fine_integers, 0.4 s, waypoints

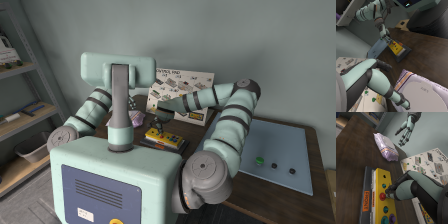R 460 46 832, 0 0 -100, 76 65 0, 0, tips 11 36 105, 18 42 105, 3 42 105. L 584 307 878, 0 0 -100, 13 99 0, 81, tips 13 10 103, 18 -89 104, 3 -90 105. Base. Camera -127 -263 1342, 78 34 -52, 35 -93 -9
46032,4556,83230,13191,28473,5,0,1116,3623,10480,1793,4165,10535,315,4189,10526,58423,30699,87814,2117,31339,-31,8060,1270,1032,10331,1782,-8901,10427,342,-8950,10525,0,0,0

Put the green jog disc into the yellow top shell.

45907,4536,83844,13190,28474,29,29,1301,3921,10388,1775,4003,10516,327,4110,10517,58319,30693,87863,2119,31329,-21,8060,1270,1032,10331,1782,-8901,10427,342,-8950,10525,-16,-5,1
